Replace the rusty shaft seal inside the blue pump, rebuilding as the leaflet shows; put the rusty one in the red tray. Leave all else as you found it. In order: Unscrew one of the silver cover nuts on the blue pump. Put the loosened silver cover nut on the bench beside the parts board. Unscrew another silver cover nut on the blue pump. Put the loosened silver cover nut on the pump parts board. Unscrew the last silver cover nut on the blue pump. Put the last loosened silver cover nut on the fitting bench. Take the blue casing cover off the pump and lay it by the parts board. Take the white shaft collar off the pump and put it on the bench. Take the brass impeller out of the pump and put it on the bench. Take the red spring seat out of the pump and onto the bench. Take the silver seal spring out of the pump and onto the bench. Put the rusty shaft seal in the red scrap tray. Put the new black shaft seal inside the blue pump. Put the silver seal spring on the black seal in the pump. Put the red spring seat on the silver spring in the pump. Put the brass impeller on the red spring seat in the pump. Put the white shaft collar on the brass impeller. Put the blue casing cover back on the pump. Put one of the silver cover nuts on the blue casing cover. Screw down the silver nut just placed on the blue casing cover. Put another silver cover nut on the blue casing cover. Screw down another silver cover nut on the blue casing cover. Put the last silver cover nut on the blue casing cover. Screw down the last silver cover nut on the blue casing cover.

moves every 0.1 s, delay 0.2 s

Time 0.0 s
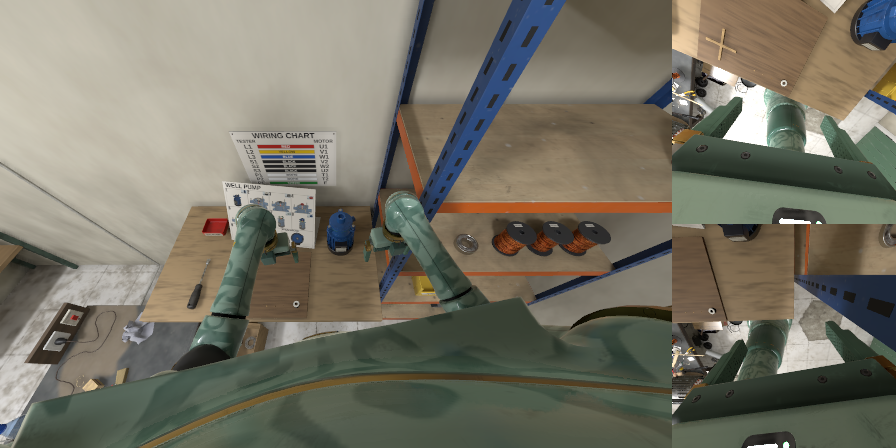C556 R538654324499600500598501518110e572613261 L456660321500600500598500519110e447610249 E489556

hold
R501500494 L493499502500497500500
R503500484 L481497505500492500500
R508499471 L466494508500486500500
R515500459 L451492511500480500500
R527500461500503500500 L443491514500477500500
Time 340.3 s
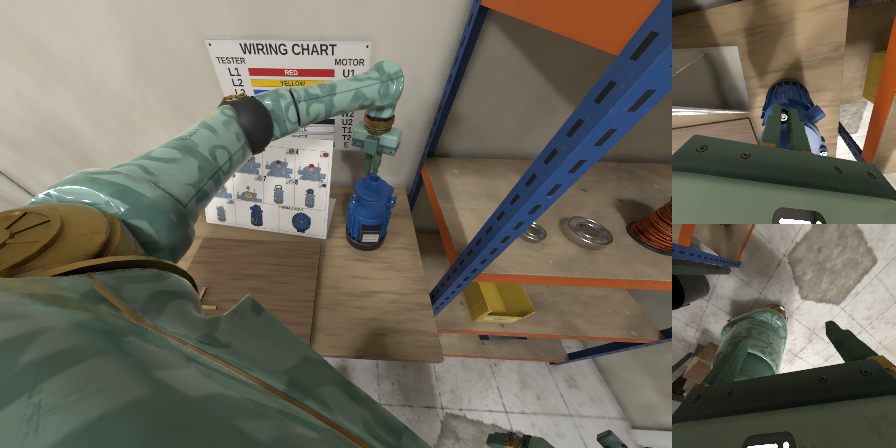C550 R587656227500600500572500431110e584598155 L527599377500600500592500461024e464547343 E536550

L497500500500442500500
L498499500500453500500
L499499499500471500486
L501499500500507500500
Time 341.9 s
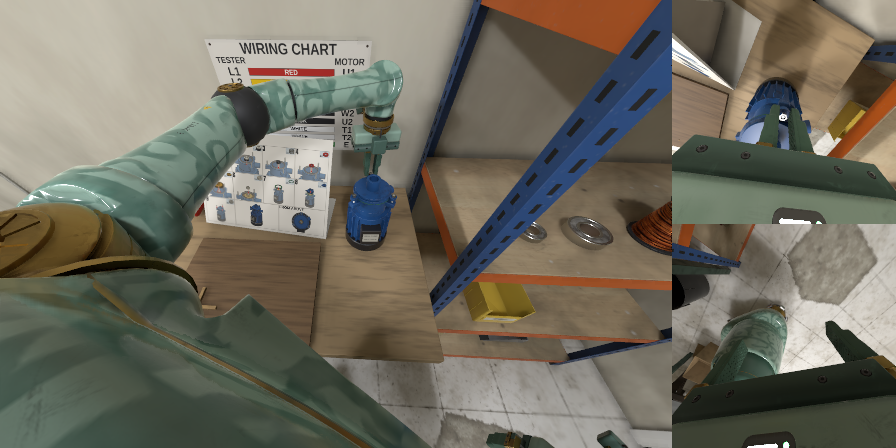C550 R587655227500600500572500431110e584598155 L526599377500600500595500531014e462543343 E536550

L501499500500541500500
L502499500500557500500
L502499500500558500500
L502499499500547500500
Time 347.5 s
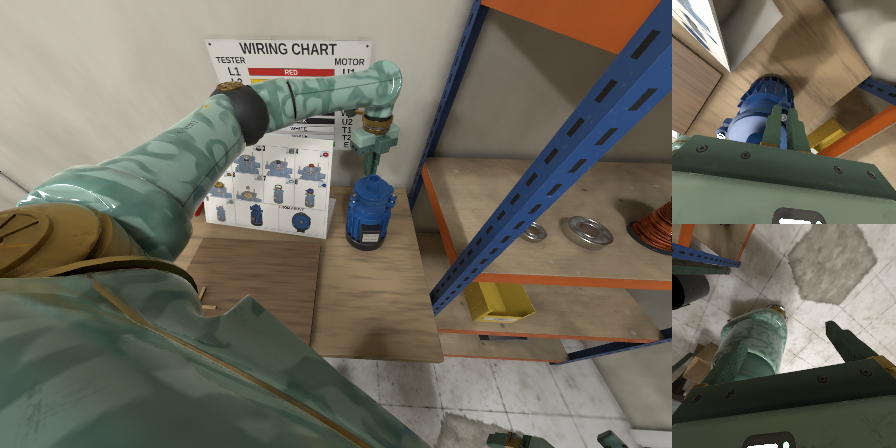C550 R587655227500600500572500431110e584598155 L526599377500600500598500519009e462544343 E536550

L502499499500547500500
L501499499500529500514
L500499500500493500505
L498499500500459500500
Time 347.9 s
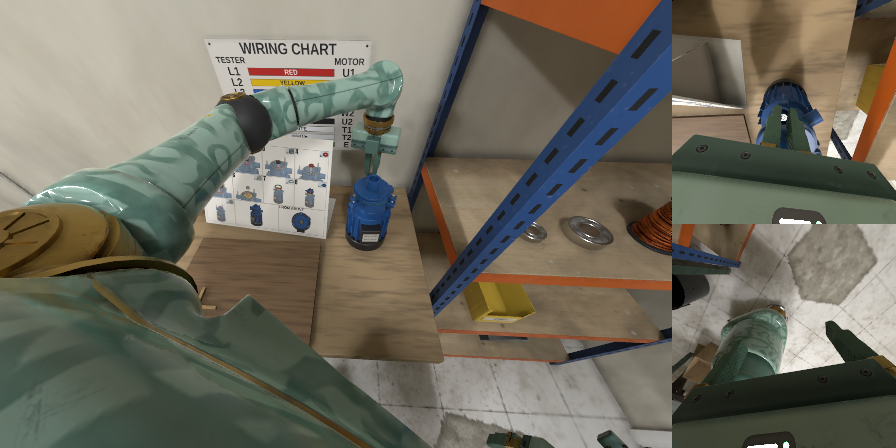C550 R587655227500600500572500431110e584598155 L527599377500600500590500456009e463547343 E536550

L497500500500443500500
L497500500500442500500
L498499500500453500500
L499500499500471500486
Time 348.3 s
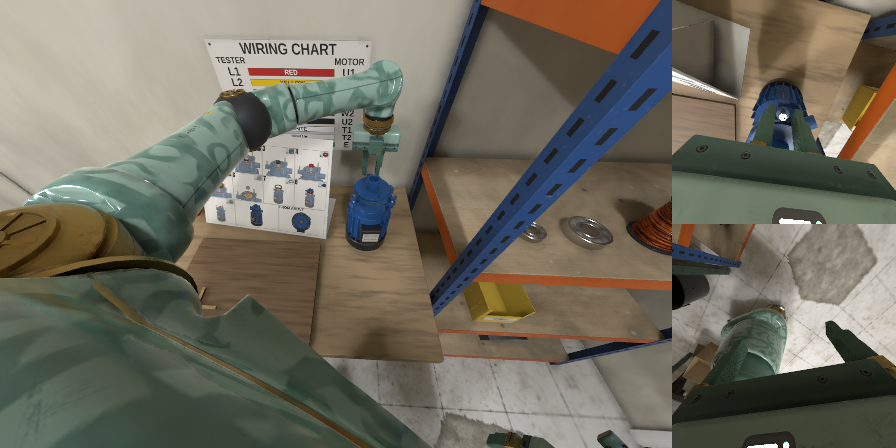C550 R587655227500600500572500431110e584598155 L526599377500600500599500512014e462544343 E536550

L501500499500507500500e501497500
L502499500500541500500
L502499499500557500500
L502499499500558500500
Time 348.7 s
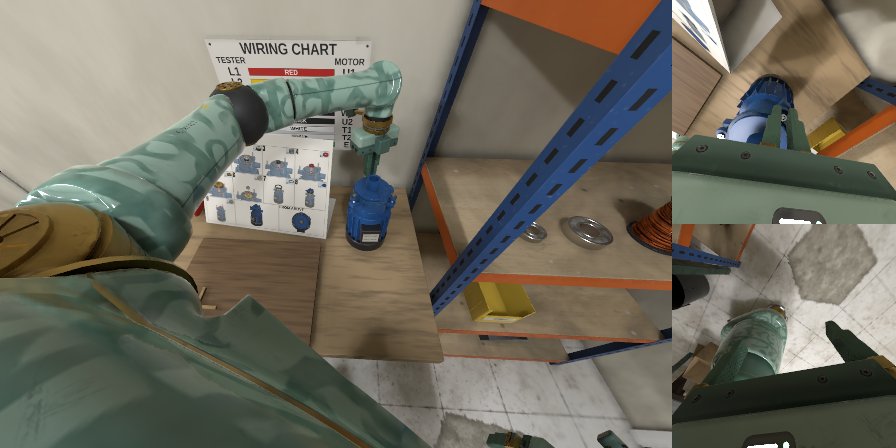C550 R587655227500600500572500431110e585598155 L526599377500600500596500529009e463544343 E536550

L502499499500547500500
L501499499500529500515
L500499499500493500505
L498500500500459500500
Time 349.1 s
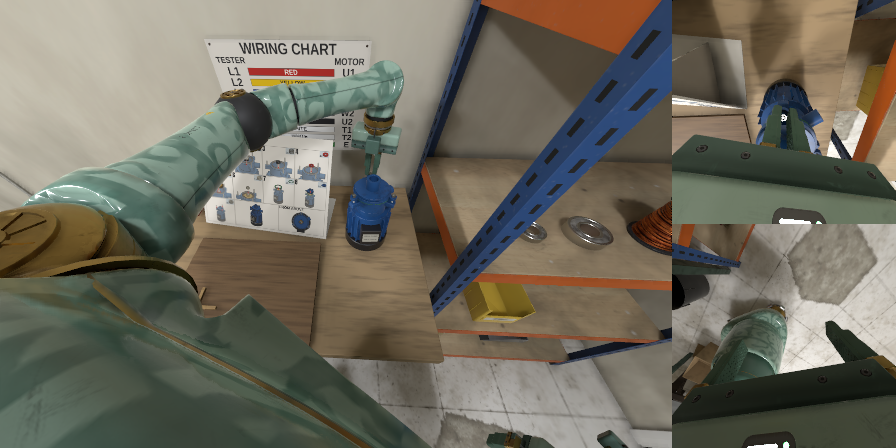C550 R587655227500600500572500431110e584598155 L527599377500600500590500456009e463547343 E536550

L497500500500443500500
L497499500500442500500
L498499499500454500500
L499499499500471499486
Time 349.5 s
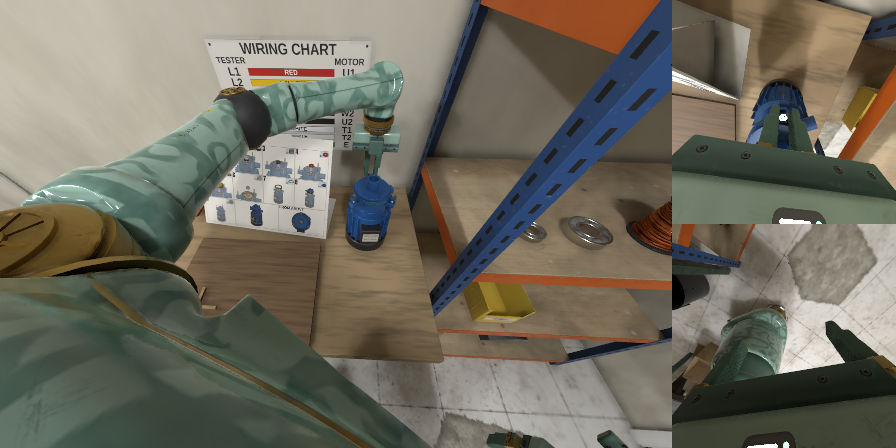C550 R587655227500600500572500431110e584598155 L526599377500600500597500523014e463544343 E536550

L500500500500507500500
L501500500500541500500
L502500500500557500500
L502500500500558500500
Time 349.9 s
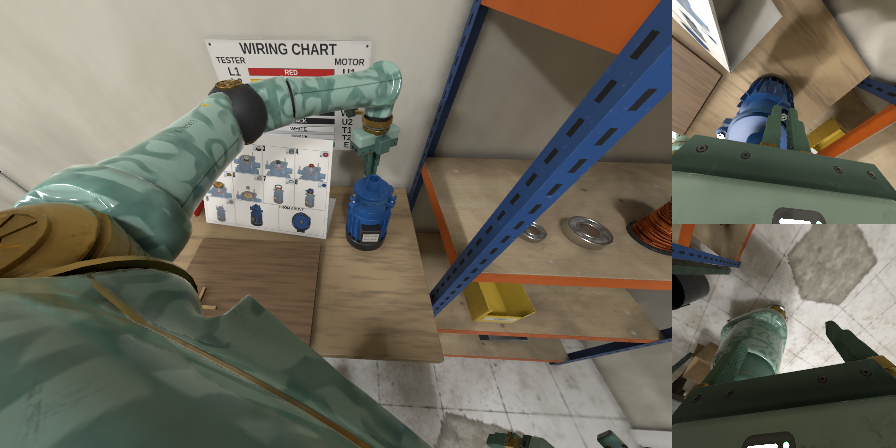C550 R587655227500600500572500431110e584598155 L526599377500600500596500529009e462544343 E536550

L502500499500547500500
L501500499500529500514
L500500500500493500505
L499500500500459500500
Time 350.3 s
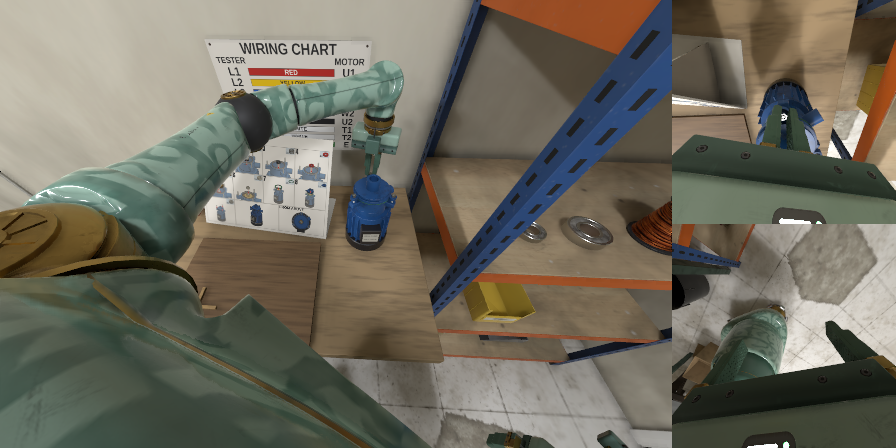C550 R587655227500600500572500431110e584598155 L527599377500600500590500456009e463547343 E536550

L498499500500443500500
L497499500500442500500
L498499500500453499500
L499499500500471500486
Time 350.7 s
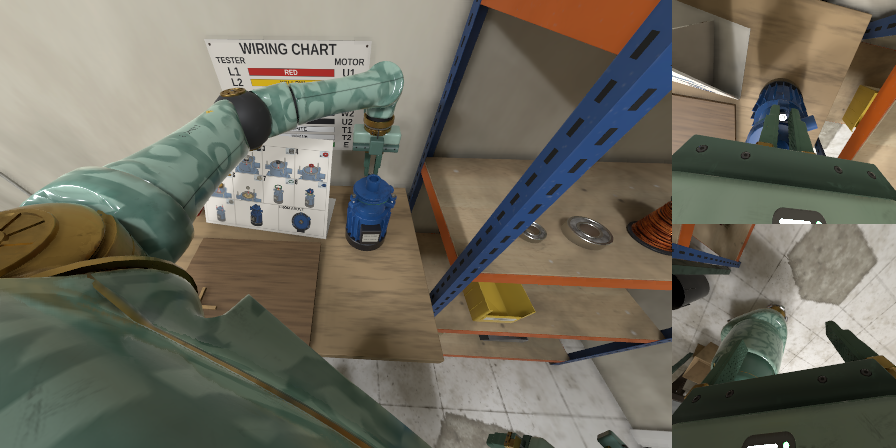C550 R587655227500600500572500431110e584598155 L527599377500600500599500512014e463544343 E536550

L500500499500507500500
L501500500500541500500
L502500499500557500500
L502500499500558500500
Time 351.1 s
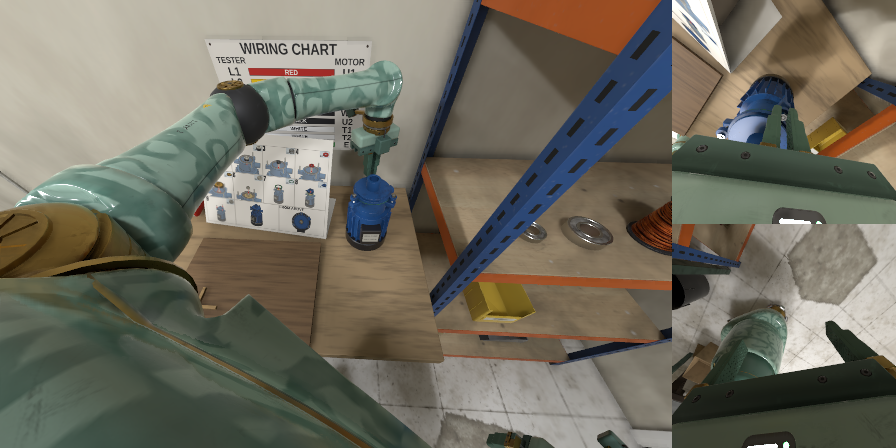C550 R587655227500600500572500431110e584598155 L526599377500600500598500519009e462544343 E536550

L502500499500547500500
L501499499500530500514
L500500499500493500505
L498500500500459500500
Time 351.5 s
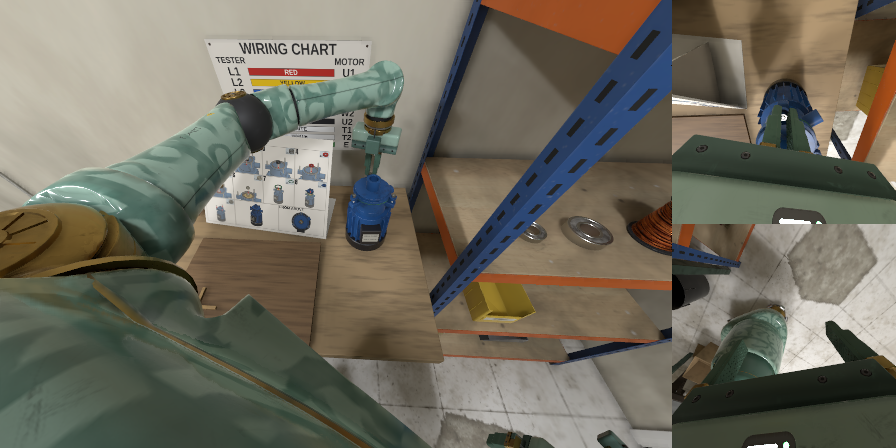C550 R587655227500600500572500431110e584598155 L527599377500600500590500456009e463547343 E536550

L497499500500443500500
L497499500500443500500
L498499499500453500500
L499500499500471500486
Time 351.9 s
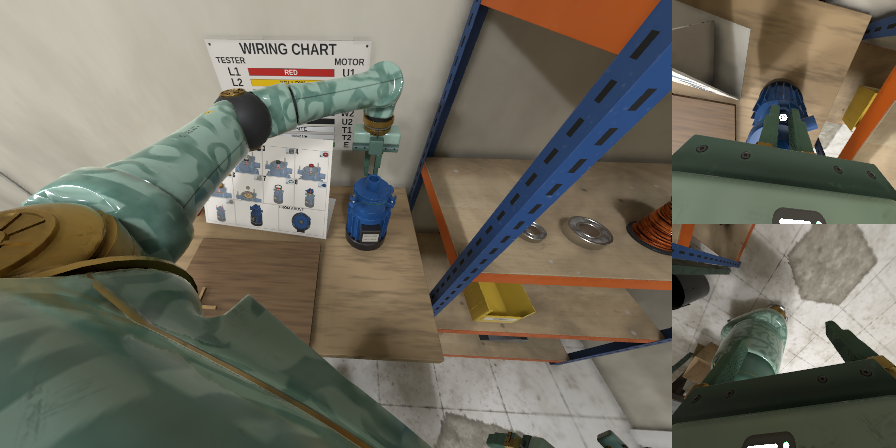C550 R587655227500600500572500431110e584598155 L526599377500600500599500513014e463544343 E536550

L500500500500507499500
L501500500500541499500
L502500500500557500500
L502499500500558500500
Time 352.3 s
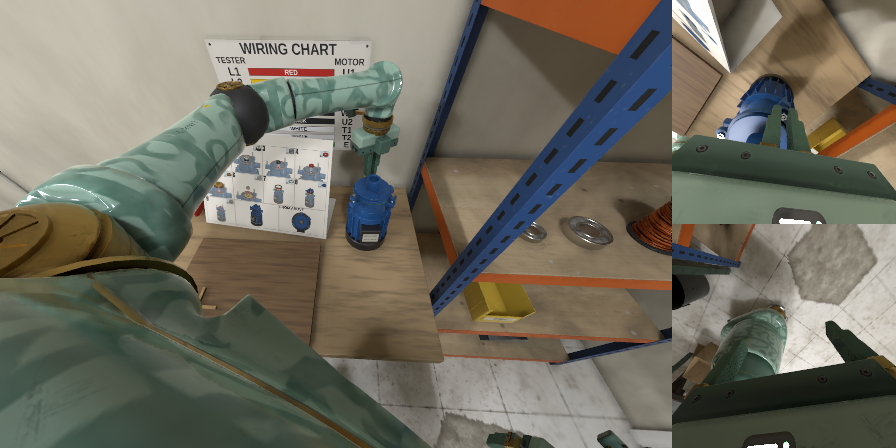C550 R587655227500600500572500431110e584598155 L526599377500600500598500519009e462544343 E536550

L502499500500547500500
L501499500500533500500
L501499500501517500500
hold
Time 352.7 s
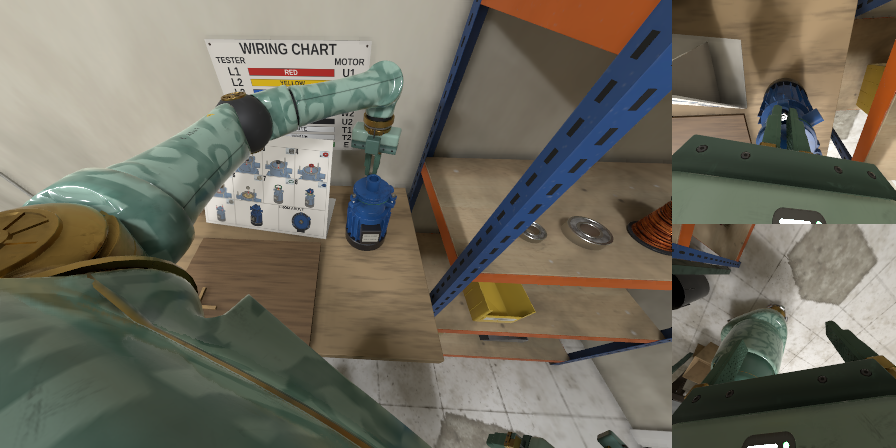C550 R587655227500600500572500431110e584598155 L527599377500600500590500455009e464547343 E536550

L500499500500501500500
hold
hold
L499499500500475499515
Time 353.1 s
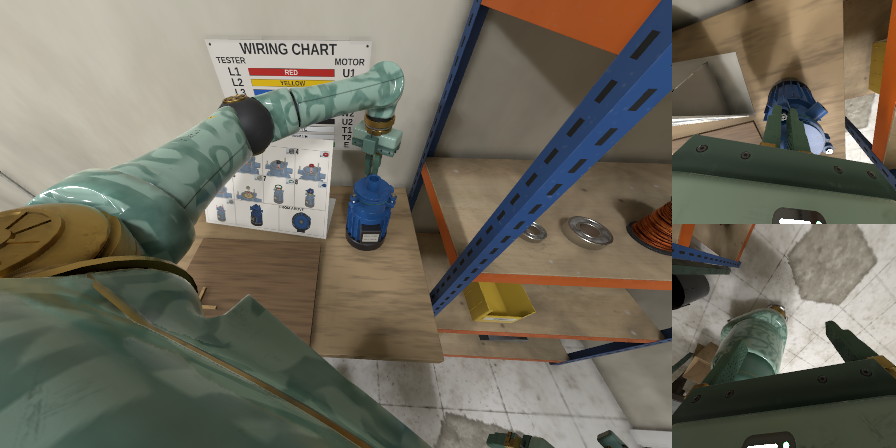C550 R587655227500600500572500431110e584598155 L527599377500600500584500446009e464548343 E536550

L498500501500450500505
L498500501500440500500
L498500499500443500500
L498499499500453500500
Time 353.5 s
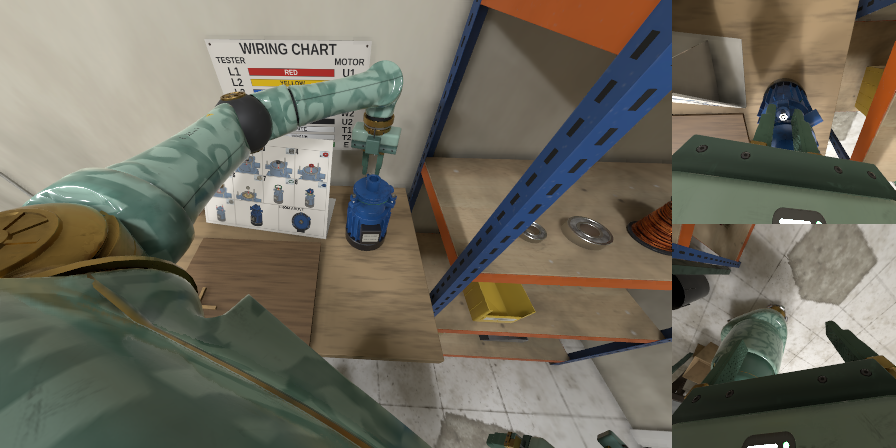C550 R587655227500600500572500431110e584598155 L527599377500600500600500490014e463545343 E536550

L498500499500471500486
L500499500500507500500
L501499500500541500500
L502499500500557500500
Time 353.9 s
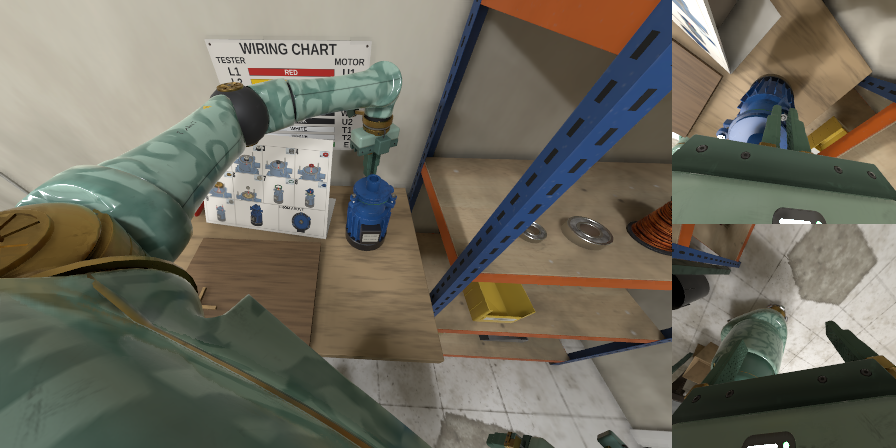C550 R587655227500600500572500431110e584598155 L526599377500600500590500544009e462544343 E536550

L502499500500557500500
L502499499500547499500
L501499499500529499515
L500499500500493500505
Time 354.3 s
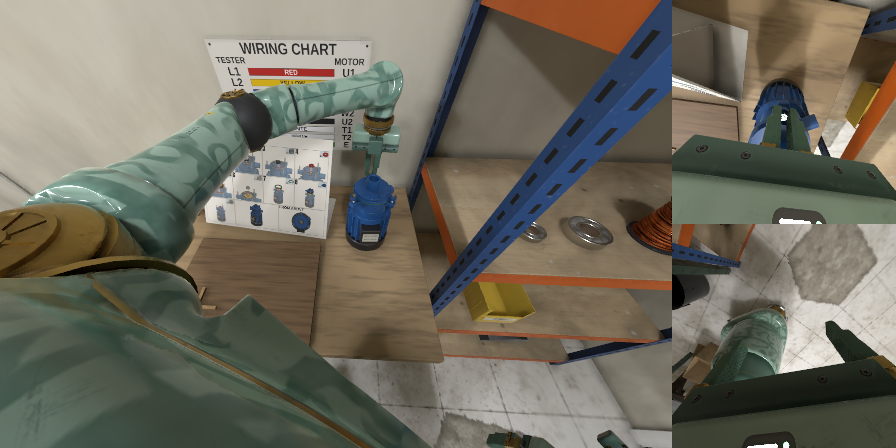C550 R587655227500600500572500431110e584598155 L527599377500600500594500467009e463547343 E536550

L498500500500459500500
L497500500500443500500
L497500500500442500500
L498499499500453500500
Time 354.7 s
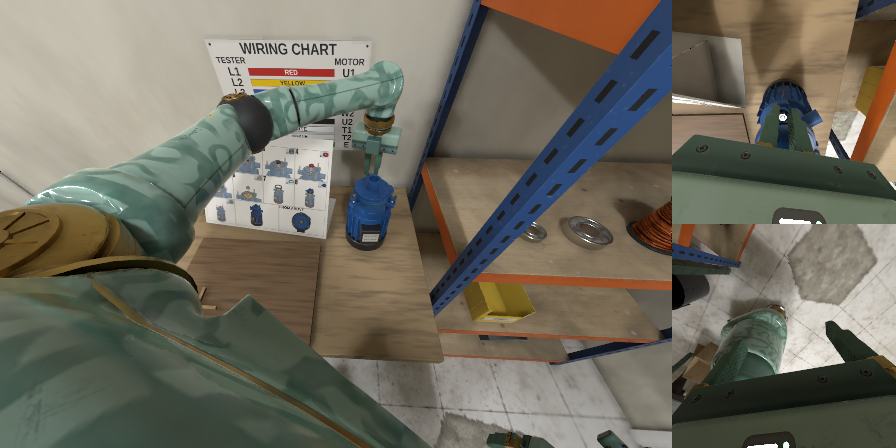C550 R587655227500600500572500431110e584598155 L527599377500600500600500490014e462546343 E536550

L499499499500471500486
L500499500500507500500
L501499500500541500500
L502499500500557500500
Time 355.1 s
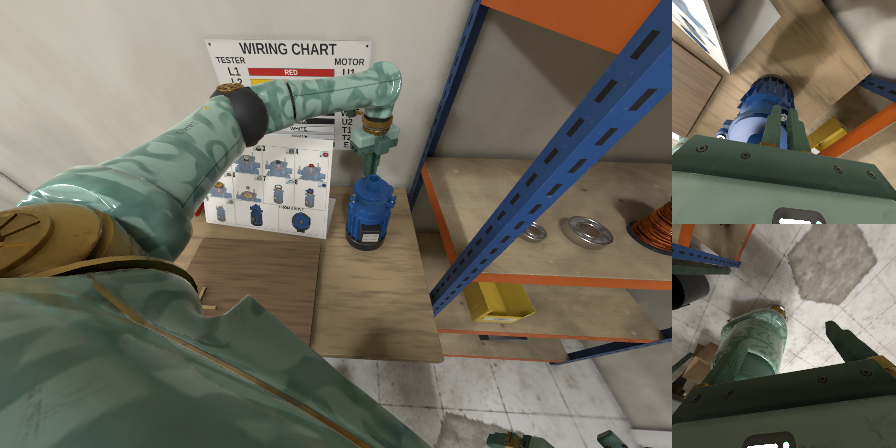C550 R587655227500600500572500431110e584598155 L526599377500600500593500538009e462544343 E536550

L502499500500558500500e503505499
L502499499500547500500
L501499499500529500514
L500499500500493500505
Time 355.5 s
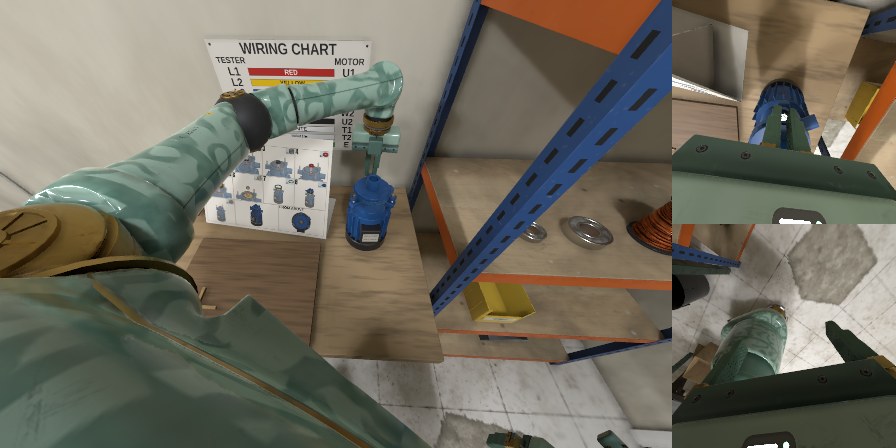C550 R587655227500600500572500431110e584598155 L527599377500600500594500467009e463546343 E536550

L498500500500459500500
L497500500500443500500
L497499500500442500500
L498499499500453500500
